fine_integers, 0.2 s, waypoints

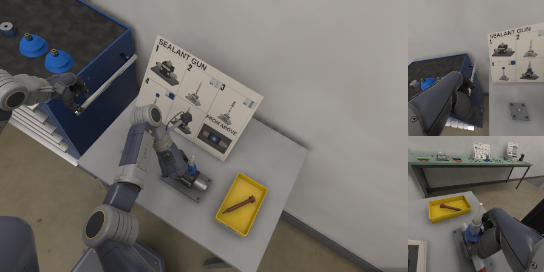R 474 -34 119, 34 -33 -88, -69 -72 1, 26, tips 15 18 124, 15 74 125, 7 45 63, -10 43 56, -22 42 51. L 436 326 239, 15 -31 -94, -91 -42 0, 21, tips 15 -22 124, 15 -73 125, 6 -43 74, -10 -40 66, -21 -39 59. Base. Camera 174 -118 959, 45 11 -88, 50 -85 15
47369,-3353,11879,26668,-10757,6717,2627,1481,1848,12421,1451,7417,12513,667,4533,6276,-1043,4320,5552,-2204,4197,5056,43574,32639,23894,24592,-15756,4446,2117,1474,-2162,12427,1509,-7265,12539,623,-4294,7362,-989,-4046,6575,-2138,-3911,5940,0,0,0

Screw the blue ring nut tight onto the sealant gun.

47299,-3451,11848,26694,-10866,6695,2833,1643,1573,12425,1462,7550,12513,670,4502,6267,-1065,4352,5539,-2160,4195,5048,43468,32593,23965,24575,-15789,4453,2123,1486,-2170,12422,1504,-7169,12532,642,-4312,7354,-992,-4048,6591,-2067,-3891,5864,10,9,2
